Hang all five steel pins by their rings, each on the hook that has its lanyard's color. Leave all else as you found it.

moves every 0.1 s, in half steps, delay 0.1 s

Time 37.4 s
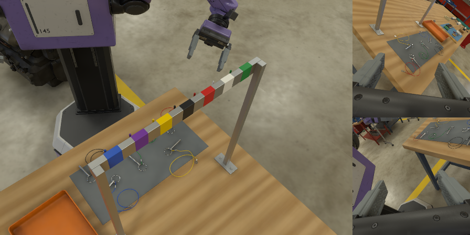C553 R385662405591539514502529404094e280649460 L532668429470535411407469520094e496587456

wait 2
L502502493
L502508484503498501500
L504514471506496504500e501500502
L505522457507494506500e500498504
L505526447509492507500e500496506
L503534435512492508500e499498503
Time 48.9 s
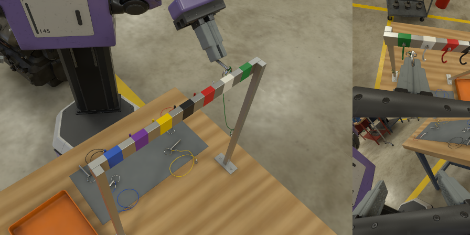C553 R385662405591539514502529404094e280649460 L528605366545562436418500443004e533608471

L512502493
L519504493
L519504504
L512504515
L499504526
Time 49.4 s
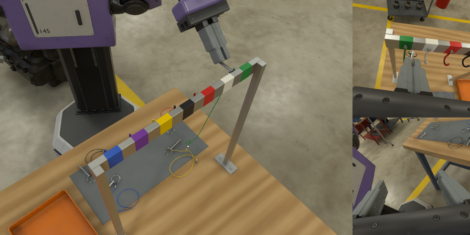C553 R385662405591539514502529404094e280649460 L531606366545563436418500443004e533609471

L489508528e514516514
L485516527e514520509
L487524522e515524507
L493530515
L499534509
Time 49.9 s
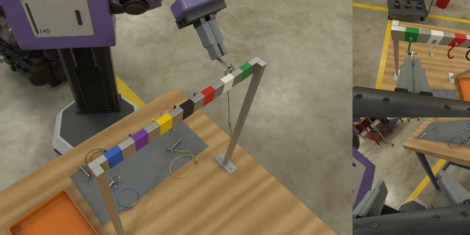C553 R385662405591539514502529404094e280649460 L529608371545562436418500443004e536613474

L505536502
L510536498
L514534492
L514528491
hold
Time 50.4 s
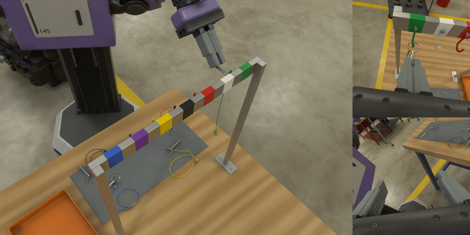C553 R385662405591539514502529404094e280650460 L530615371545562436418500443004e538617475

hold
hold
hold
hold
hold
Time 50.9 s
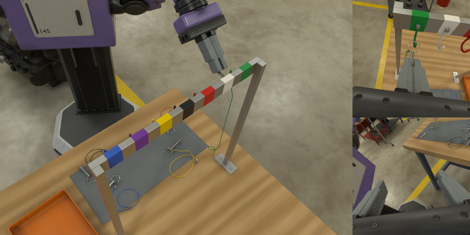C553 R385662405591539514502529404094e280650460 L531617371545562436418500443004e539618475

hold
hold
hold
hold
hold
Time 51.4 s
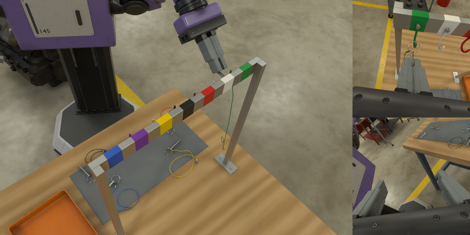C553 R385662405591539514502529404094e280650460 L531617371545562436418500443004e539618475

hold
hold
hold
hold
hold
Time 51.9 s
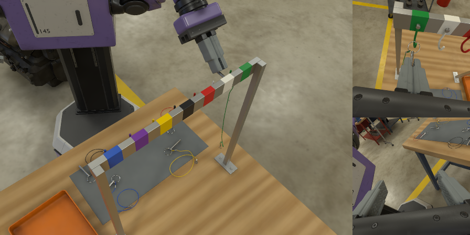C553 R385662405591539514502529404094e280650460 L531617371545562436418500443004e539618475

hold
hold
hold
hold
hold
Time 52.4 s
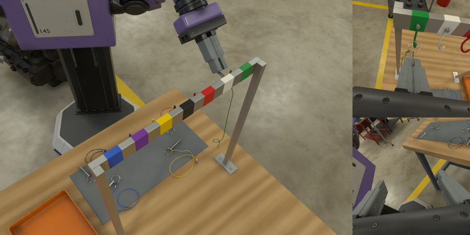C553 R385662405591539514502529404094e280650460 L531617371545562436418500443004e539618475

hold
hold
hold
hold
hold
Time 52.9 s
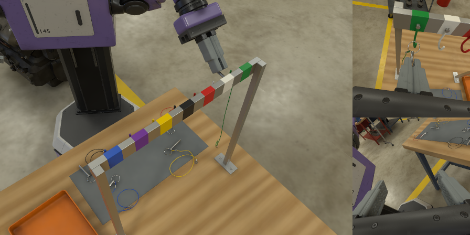C553 R385662405591539514502529404094e280650460 L531617371545562436418500443004e539618475

hold
hold
hold
L500500500500500500518
hold
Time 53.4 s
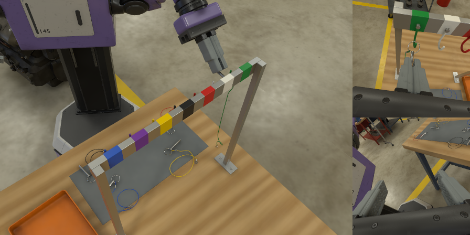C553 R385662405591539514502529404094e280650460 L531617371545562436418500443004e539618475

hold
hold
L490504512
L472514532e511516511
L451530557503500503500e515528518
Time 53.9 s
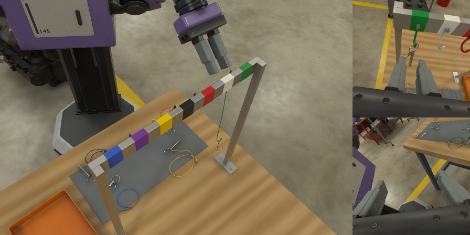C553 R385662405591539514502529404094e280650460 L531618371545562436418500443022e539618475

L436552574507500506500e518536519
L429572578512498508500e516538515
L428588575517498511500e515534511
L430600570520498514500
L433606566523498515500
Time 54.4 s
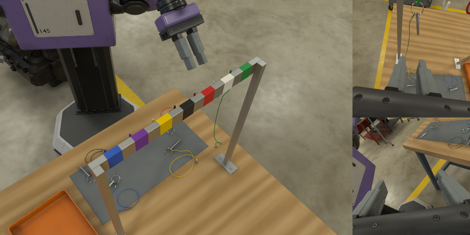C553 R385662405591539514502529404094e280649460 L519628384543567439418500443022e542625479

L438614562525498516500
L440618557526498518500
L443624552526498518500
L448624548524498519500
L452626542524498517500
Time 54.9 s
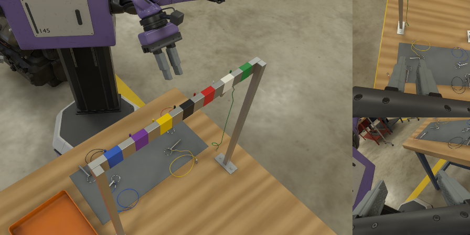C553 R385662405591539514502529404094e280649460 L506651396535580451419500442022e544630480

L459628537524498517500
L466632528521500516500
L472634521518500514500
L482628513515500511500
L491614505
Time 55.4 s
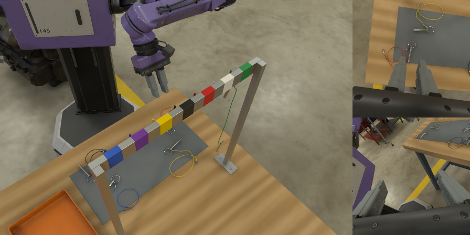C553 R385662405591539514502529404094e280649460 L498677403526590464420500441022e545636479

L498586501506500504500
L499550498
hold
hold
hold
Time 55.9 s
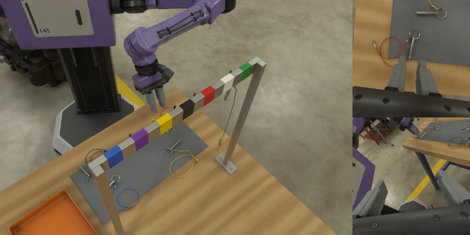C553 R385662405591539514502529404094e280649460 L497694403523592469420500441022e545639477

hold
hold
hold
L513514489500504500500
L524528478500508500500
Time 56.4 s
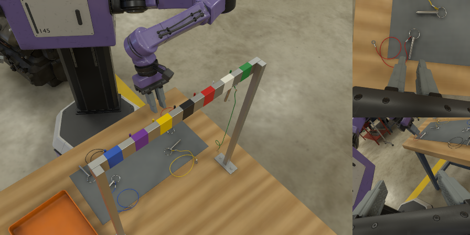C553 R385662405591539514502529404094e280649460 L497694403523592469420500441022e545639477

L527542475500510500500
L522548479498510501500
L512546487
L506536493
L503522497500502500500
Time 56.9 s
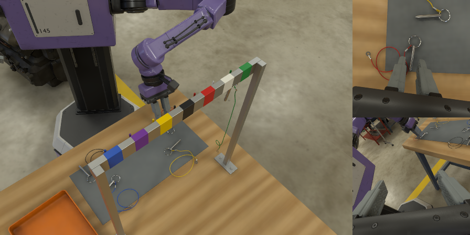C553 R385662405591539514502529404094e280649460 L501701399521592467416500445022e546642478

hold
L500504500
L500504500500500500478
hold
hold
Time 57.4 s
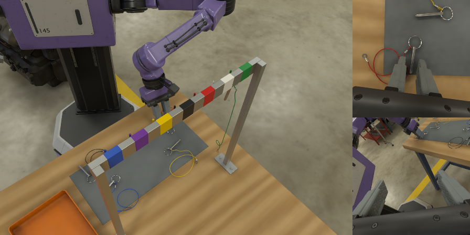C553 R385662405591539514502529404094e280649460 L501704399521592467416500446017e546642478

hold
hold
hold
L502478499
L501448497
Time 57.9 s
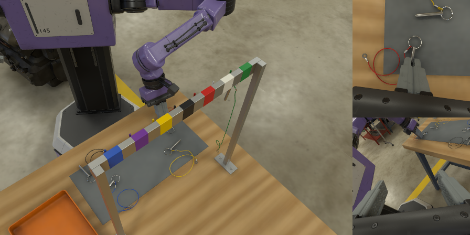C553 R385662405591539514502529404094e280649460 L501704399521592467416500446004e546642478

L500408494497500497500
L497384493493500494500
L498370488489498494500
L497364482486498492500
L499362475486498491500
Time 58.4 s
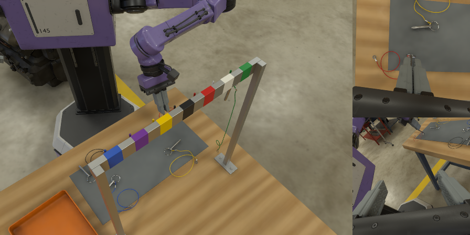C553 R385662405591539514502529404094e280649460 L501687398523590464416500446006e546639479

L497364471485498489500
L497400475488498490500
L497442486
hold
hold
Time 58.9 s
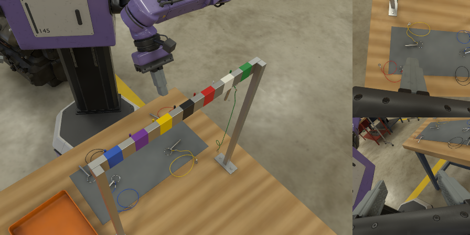C553 R385662405591539514502529404094e280649460 L501663393529585456417500445000e543629476

hold
L481514518503492501522
L462528536505482502500
L447548550507472506500
L443558552509466507500
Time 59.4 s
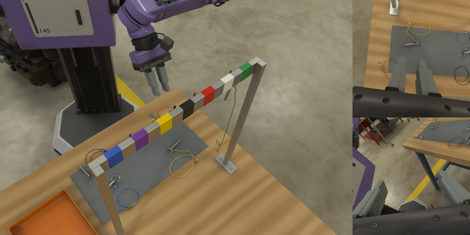C553 R385662405591539514502529404094e280649460 L498664395530585458419500442022e543628475

L448570550510462509500
L455576545511460511500
L464586540509458512500
L474594532509460512500
L484594521508466510500
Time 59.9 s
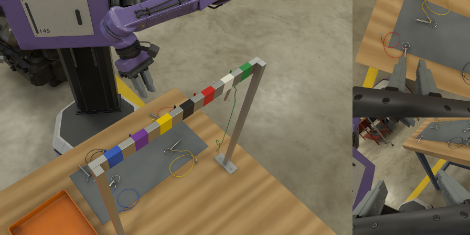C553 R385662405591539514502529404094e280649460 L488678405534590472437500423022e540625466

L495586510505476507500
L500558504502486506500
L503530501
hold
L501502502500500500500
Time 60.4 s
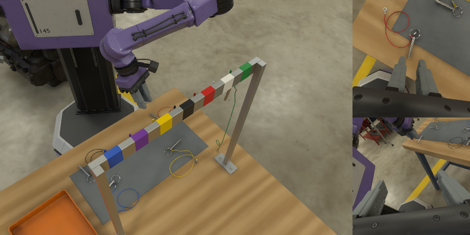C553 R385662405591539514502529404094e280649460 L486693407534592481451500413022e539629460

hold
hold
L516514492
L529528487500502500500
L535544485
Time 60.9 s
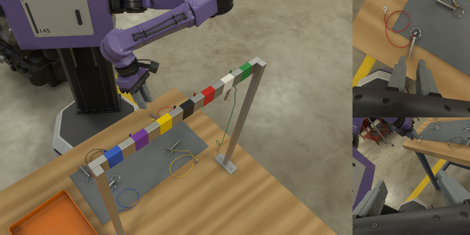C553 R385662405591539514502529404094e280649460 L487694407534592481451500413022e539629461

L529550487500502500500
L518548491
L509538496500502500500
L504524499
hold
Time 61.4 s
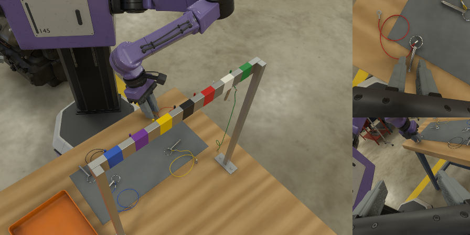C553 R385662405591539514502529404094e280649460 L492703405534592481450500413022e541634462

hold
L500504500500500500478
hold
hold
hold
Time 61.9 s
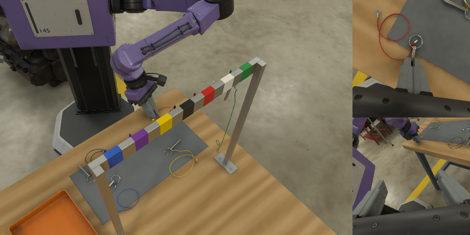C553 R385662405591539514502529404094e280649460 L492704405534592480450500414004e541634462

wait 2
L501476497
L501444497
L502404493499504496500
L502380493497508493500
L501366487493512488500
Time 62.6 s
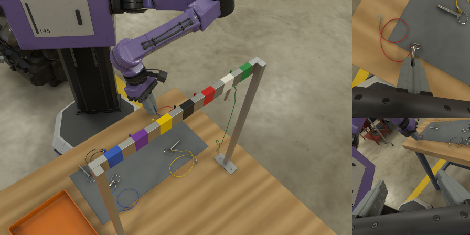C553 R385662405591539514502529404094e280649460 L493697404534592480449500414004e541632464

L503360480491514486500
L504358471490516485500
L506358466489518483500
L507360457487520482500
L509362451487522482500
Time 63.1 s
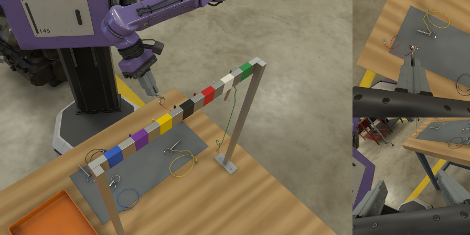C553 R385662405591539514502529404094e280649460 L493669400539587471441500420004e538621467

L510364443485522482500
L512366437483522483500
L515370428482522481500
L517374423481522484500
L521378415483520483500
